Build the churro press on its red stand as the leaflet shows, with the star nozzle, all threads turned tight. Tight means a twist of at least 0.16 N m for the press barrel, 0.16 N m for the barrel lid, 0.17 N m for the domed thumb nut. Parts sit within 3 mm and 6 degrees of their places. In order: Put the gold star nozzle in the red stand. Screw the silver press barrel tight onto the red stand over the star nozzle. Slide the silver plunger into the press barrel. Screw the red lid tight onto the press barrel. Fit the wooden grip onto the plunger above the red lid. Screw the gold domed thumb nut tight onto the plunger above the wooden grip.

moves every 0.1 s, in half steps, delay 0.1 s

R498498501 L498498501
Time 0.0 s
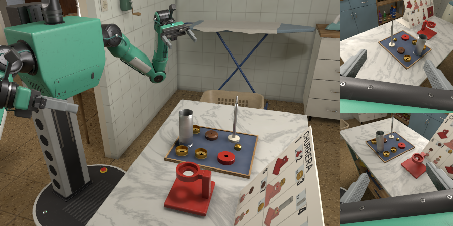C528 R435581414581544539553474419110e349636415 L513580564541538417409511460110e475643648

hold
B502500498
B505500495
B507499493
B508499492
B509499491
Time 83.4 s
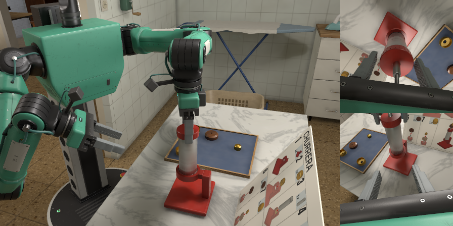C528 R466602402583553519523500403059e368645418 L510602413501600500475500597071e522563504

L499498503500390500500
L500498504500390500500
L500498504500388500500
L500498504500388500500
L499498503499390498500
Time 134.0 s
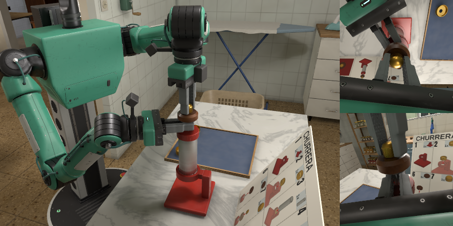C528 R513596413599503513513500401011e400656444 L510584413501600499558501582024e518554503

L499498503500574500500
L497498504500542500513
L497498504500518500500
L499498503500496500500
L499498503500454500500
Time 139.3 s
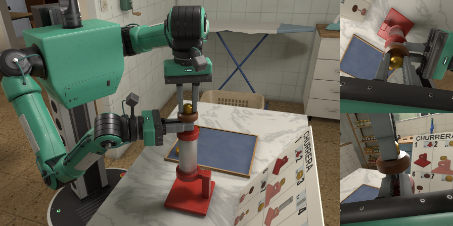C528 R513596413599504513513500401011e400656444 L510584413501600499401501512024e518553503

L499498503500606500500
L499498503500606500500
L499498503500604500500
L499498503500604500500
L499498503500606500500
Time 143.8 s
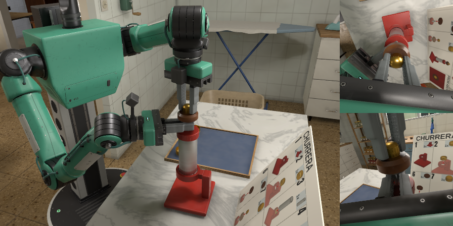C528 R513596413599504513513500401011e400656444 L510584413500600499577499436024e517549505

L499498503500544500500
L499498503500588500500
L499498503500606500500
L499498503500606500500
L499498503500606500500
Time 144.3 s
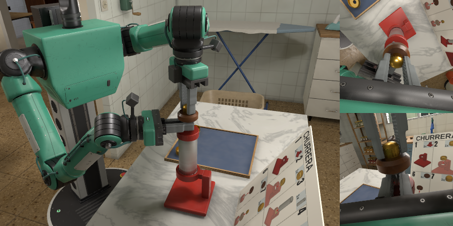C528 R513596413599504513513500401011e400656444 L510584413500600499536499407024e517550504

L499498503500606500500
L499498503499606498500
L499498503499606498500
L499498503500608500500
L499498503500608500500
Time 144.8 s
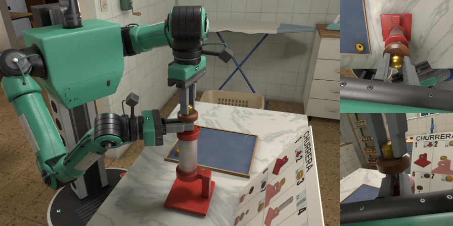C528 R513596413599504513513500401011e400656444 L510585413500600500433500425024e517552504

L499498503500606500500
L499498503500606500500
L499498503498606501500
L499500503498606501500
L498500501500606500500
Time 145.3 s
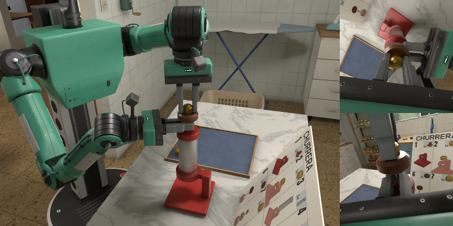C528 R513596413599504513513500401011e400656444 L510585413501600499401501515024e518553503

L498500501500606500500
L498500501500608500500
L499502503498608501500
L499502503500606500500
L499502503500606500500
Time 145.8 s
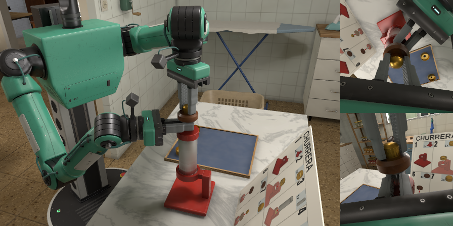C528 R513596413599504513513500401011e400656444 L510585413501600499459501591024e518554503

L498502501500606500500
L499502503500604500500
L499502503500594500500
L499502503500584500500
L498502501500576500500
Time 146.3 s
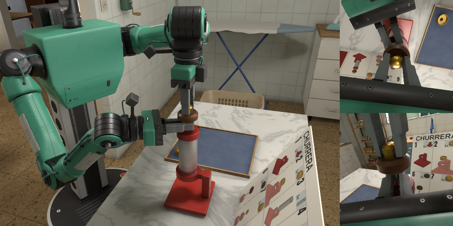C528 R513596413599504513513500401011e400656444 L510585413501600499548501588024e518554503

L496502502500570500500
L497502504500550500500
L499502503500530500500
L499502503500520500500
L498502501500518500500
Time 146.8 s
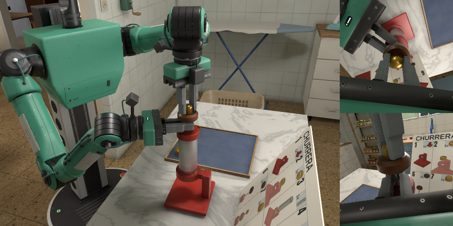C528 R513596413599504513513500401011e400656444 L510585413501600499582500557024e518555503

L499502503500518500500
L499502503500520500500
L499502503500522500500
L499502503500524500500
L499502503500516500500
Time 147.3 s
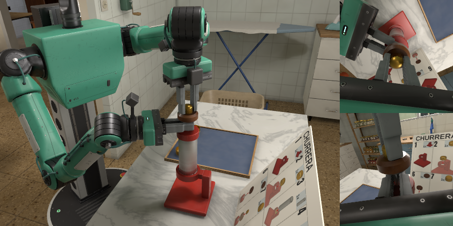C528 R513596413599504513513500401011e400656444 L510585413501600499591500542024e518555503

hold
hold
R499498503500500500534 L499500503500502500524
hold
hold
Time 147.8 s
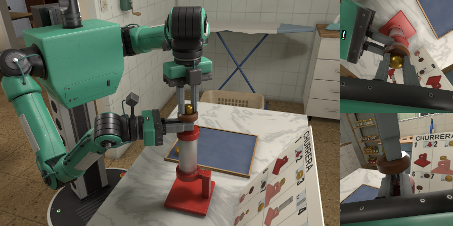C528 R513596413599504512512500401032e400656444 L510585413500600499593500537040e518555503

hold
R496498502 L497494504
R479496500 L496476514500494500500
R460496496500500500505 L494456523500488500508e502472512
R444496496 L495454537500478500500e512460527
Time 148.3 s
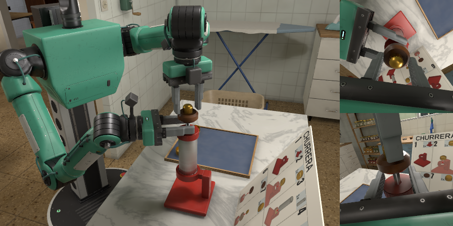C528 R510596412599504512512500401047e398657444 L510582414500600499592500539050e519552505

R434496494500500500505 L493462547500468500508e521460539
R428496493 L494472553500464500500e525462543
R426496492500498500505 L492476554500464500506e524464546
R428496493 L493478556501464502500e523472544
R433496493 L493480556501464502500
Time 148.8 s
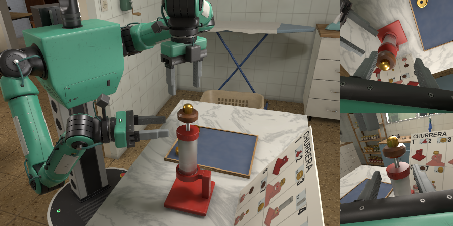C528 R491595410599504513513500401060e385661442 L508574427501600499576500565070e526541517

R445496495 L492482554500472500500
R458496497 L492484549500480500500
R477498499 L496488531
hold
hold
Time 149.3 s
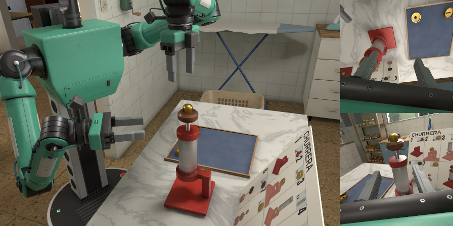C528 R480595409599504513513500401060e379662441 L507570438501600499562501578070e530539525

L498500501
hold
hold
hold
hold
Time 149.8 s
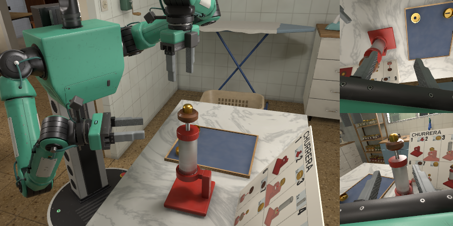C528 R480595409599504513513500401060e379662441 L507570438500600499562500578070e530539525

hold
hold
hold
hold
hold
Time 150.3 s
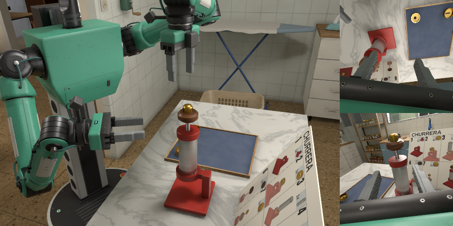C528 R481595409599504513513500401060e379662441 L507570438500600499562500578070e530539525

hold
hold
hold
hold
hold
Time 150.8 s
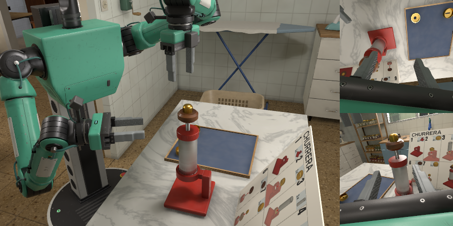C528 R481595409599504513513500401060e379662441 L507570438500600499562500578070e530539525

done
